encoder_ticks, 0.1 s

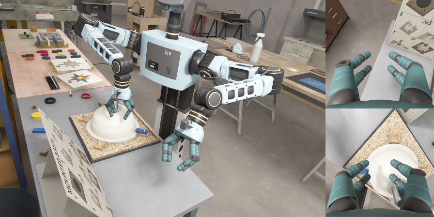R joints 110 17 -109 107 -77 71 -30, 396 1 159, 4 2 -100, 42 -91 0, 45, tips 19 -31 131, 19 31 131, -19 30 131, -19 -30 131. L joints -37 103 36 110 -102 52 -55, 555 383 231, 61 -1 -79, -1 -100 0, 38, tips 18 27 131, 19 -27 131, -19 -27 131, -19 27 130. Torso joints 773. Base. Camera 1037 600 712, -74 -45 -50, -57 81 13
3298,2246,806,3265,1169,2860,1706,45,19,-31,131,19,31,131,-19,30,131,-19,-30,131,1626,3218,2458,3304,889,2637,1424,38,18,27,131,19,-27,131,-19,-27,131,-19,27,130,773,0,0,2048

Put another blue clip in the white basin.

3317,2286,772,3243,1181,2853,1914,45,19,-31,131,19,31,131,-19,31,131,-19,-31,131,1627,3218,2458,3304,889,2638,1423,37,18,27,130,19,-27,131,-19,-27,130,-19,27,131,773,0,0,2048
